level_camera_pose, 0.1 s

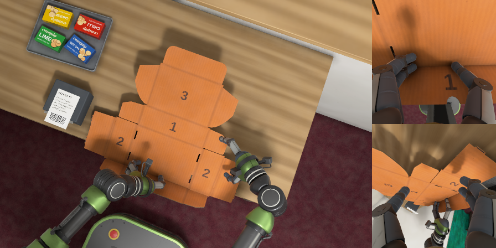R 131 1413 116, -41 86 31, 22 43 -88, 100, tips 0 -59 146, 12 58 147, -12 58 146. L -120 1520 76, 12 93 36, 89 6 -46, 70, tips 0 44 146, 12 -43 146, -12 -43 147. Base. Camera 2309, 0 99 15, 100 0 0
R533853279459586531522543412100t500500500i500500500m500500500 L470880269512593536589506454070t500500500i500500500m500500500 B500500500

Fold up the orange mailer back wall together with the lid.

R534858281448582523497525403100 L470881269514590542589507454070
